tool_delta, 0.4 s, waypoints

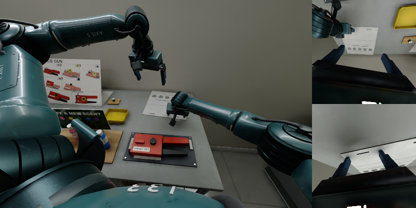R 123 440 449, 11 87 48, -98 1 20, 84. L -23 200 424, 14 94 31, -92 1 40, 110. Base. Head 32 39. Camera 1319, 0 62 78, 100 0 0

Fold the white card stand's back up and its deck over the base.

R517483498500500500501 L500500500500500500500 B499500500
